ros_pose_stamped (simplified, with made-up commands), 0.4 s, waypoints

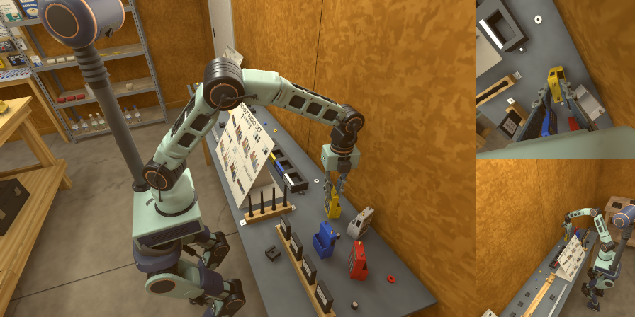R 547 -170 958, 1 0 -100, 96 -30 1, 20. Base. Camera 114 -658 1590, 18 77 -61, 95 -30 -9
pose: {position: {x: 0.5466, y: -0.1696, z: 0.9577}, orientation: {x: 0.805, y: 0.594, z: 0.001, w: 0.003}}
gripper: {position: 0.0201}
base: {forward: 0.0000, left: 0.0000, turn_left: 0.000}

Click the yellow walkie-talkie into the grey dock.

pose: {position: {x: 0.5418, y: -0.1269, z: 1.0222}, orientation: {x: 0.794, y: 0.608, z: 0.002, w: 0.004}}
gripper: {position: 0.0002}
base: {forward: -0.0002, left: 0.0002, turn_left: 0.000}
